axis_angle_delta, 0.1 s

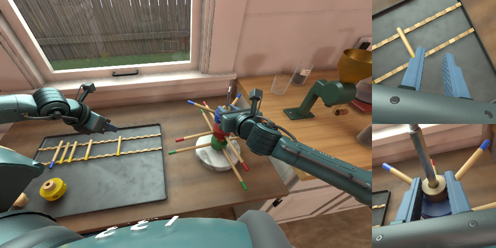R 569 60 247, 79 51 -34, 54 -84 0, 30. L 399 421 190, 52 -8 -85, -16 -99 0, 25. Base. Head 21 45. Camera 105 29 620, 66 25 -71, 36 -93 0

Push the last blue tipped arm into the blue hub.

right position: 0.0 0.1 -0.1; rotation: 0.02 0.03 -1.00 10.5; gripper: 2.0
left position: -2.1 5.8 -2.2; rotation: 0.00 0.00 1.00 8.5
base: 0.0 0.0 0.0
head: -0.1 0.0
